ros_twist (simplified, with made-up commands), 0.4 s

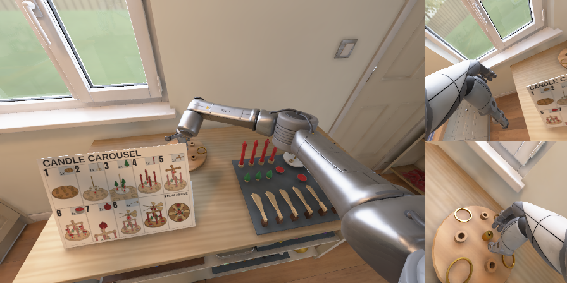R 731 31 848, 3 1 -100, 97 23 3, 36, tips 14 24 134, 25 77 136, 7 77 135, -11 44 71. L 455 482 1226, 0 -1 -100, -97 -26 0, 104, tips 9 10 133, 25 -112 135, 6 -113 135, -11 -113 131. Base. Camera 138 -11 1388, 74 -12 -66, -16 -99 0

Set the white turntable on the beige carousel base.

right_twist: {linear: {x: -0.017, y: -0.097, z: 0.056}, angular: {x: 0.10, y: 0.01, z: -0.06}}
right_gripper: {position: 0.036}
right_thumb: {thumb_x: 0.000, thumb_y: 0.000, thumb_z: 0.000}
right_index: {index_x: 0.000, index_y: 0.000, index_z: 0.000}
right_middle: {middle_x: 0.000, middle_y: 0.000, middle_z: 0.000}
right_ring: {ring_x: 0.000, ring_y: 0.000, ring_z: 0.000}
left_twist: {linear: {x: 0.000, y: 0.001, z: 0.000}, angular: {x: 0.00, y: 0.00, z: 0.00}}
left_gripper: {position: 0.104}
left_thumb: {thumb_x: 0.000, thumb_y: 0.000, thumb_z: 0.000}
left_index: {index_x: 0.000, index_y: 0.000, index_z: 0.000}
left_middle: {middle_x: 0.000, middle_y: 0.000, middle_z: 0.000}
left_ring: {ring_x: 0.000, ring_y: 0.000, ring_z: 0.000}
cmd_vel: {linear: {x: 0.000, y: 0.000}, angular: {z: 0.000}}
